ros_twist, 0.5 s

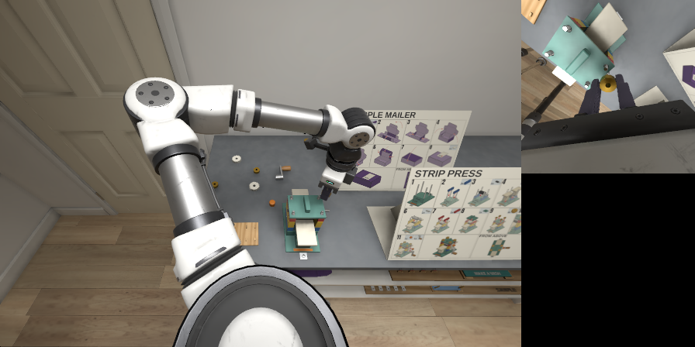R 590 -188 180, 0 0 -100, 87 -50 0, 26. Base. Head 0 50. Camera 247 0 670, 64 0 -77, 0 -100 0

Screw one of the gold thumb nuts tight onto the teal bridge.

twist: {linear: {x: 0.009, y: 0.019, z: -0.013}, angular: {x: 0.00, y: 0.00, z: 0.00}}
gripper: {position: 0.000}
cmd_vel: {linear: {x: 0.000, y: 0.000}, angular: {z: 0.000}}
head: {pan: 0.00, tilt: 0.00}
